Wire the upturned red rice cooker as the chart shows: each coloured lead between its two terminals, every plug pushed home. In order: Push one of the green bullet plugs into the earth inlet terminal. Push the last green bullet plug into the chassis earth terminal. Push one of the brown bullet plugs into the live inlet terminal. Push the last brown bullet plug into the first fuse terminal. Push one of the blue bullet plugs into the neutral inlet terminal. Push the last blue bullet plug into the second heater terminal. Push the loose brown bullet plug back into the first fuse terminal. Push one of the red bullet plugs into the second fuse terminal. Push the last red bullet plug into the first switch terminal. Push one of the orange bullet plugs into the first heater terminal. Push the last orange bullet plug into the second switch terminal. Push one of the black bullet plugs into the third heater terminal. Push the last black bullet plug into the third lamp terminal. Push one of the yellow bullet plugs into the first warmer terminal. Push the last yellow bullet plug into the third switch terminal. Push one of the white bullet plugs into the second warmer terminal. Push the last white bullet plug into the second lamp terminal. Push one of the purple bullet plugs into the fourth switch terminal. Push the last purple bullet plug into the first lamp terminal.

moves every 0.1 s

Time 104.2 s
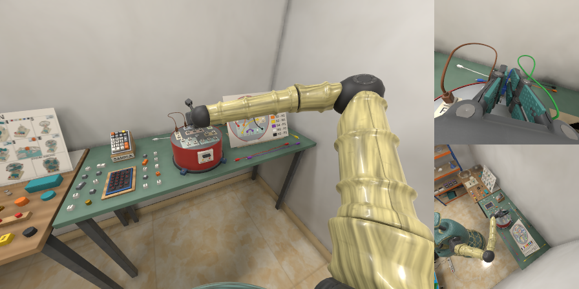C534 R461575426462538584591500541010e599529359 E482534

R500510500
R500508500
R500508499
R500505499
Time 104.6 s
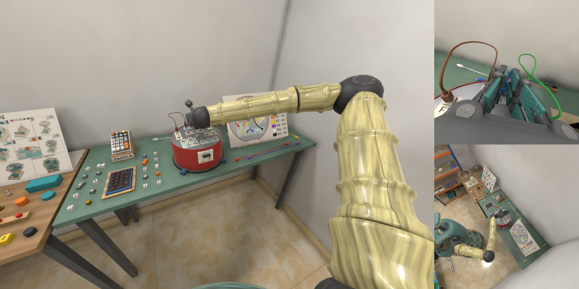C534 R461576426462539584591500541010e599529360 E482534

R500503500
hold
R500502499
hold
hold
R500500500500500500500
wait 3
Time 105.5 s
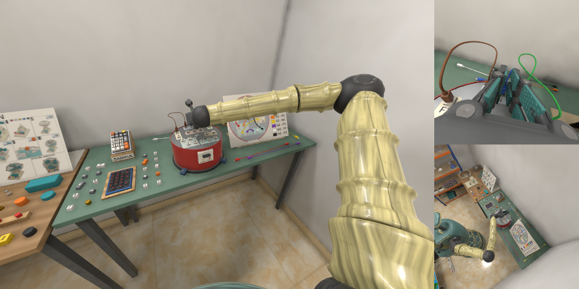C534 R461576426462540584591500541010e599528359 E482534

R500500500500500500510
R500500500500500500507
hold
hold
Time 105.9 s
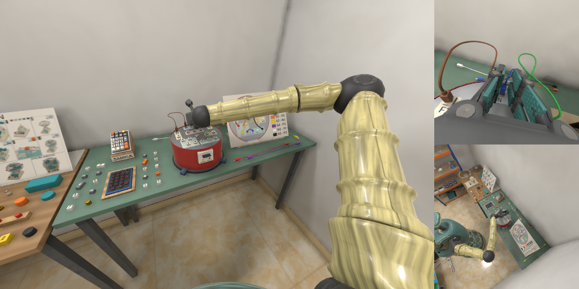C534 R461576426462540584591500541017e599529359 E482534

R501496495
R505488485499501499500
R508477479496505498500
R507464479490513495500
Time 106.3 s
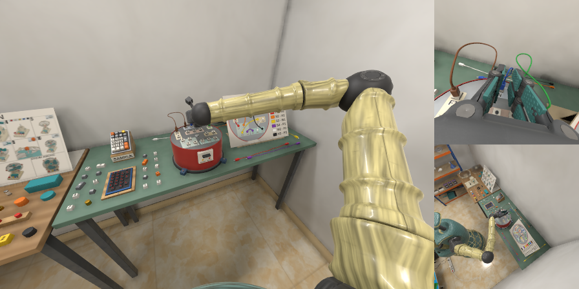C534 R462573422464541584592500540017e600524356 E482534

R499457486485520493500e464453489
R482455497482523493500e440454496
R467463508481523494523e422463503
R456476516481523495500e412476507
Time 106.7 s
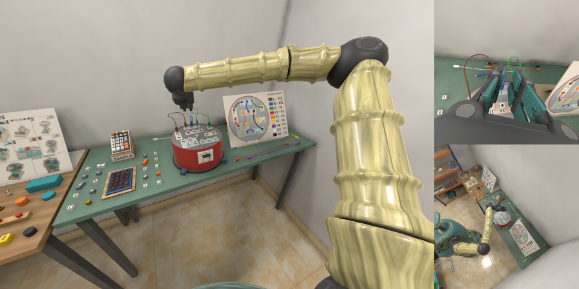C534 R457554420494564577600497509017e579507354 E482534

R452486519482523497500e409491509
R452493520483522499500e412502509
R454497521484522500500e414511508
R458500519485520502500e422517506
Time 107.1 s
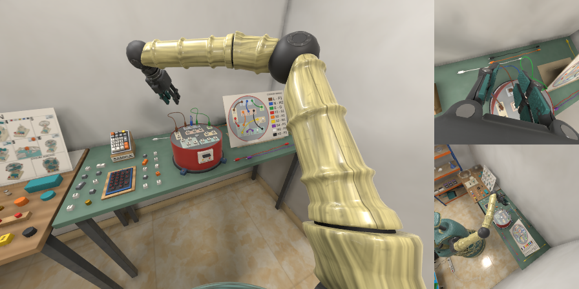C534 R438550428519582555597493478040e541506357 E482534

R461502517487518503500e427521502
R464504516489518505500e431526501
R461512517490520509500
R464524517492521514500
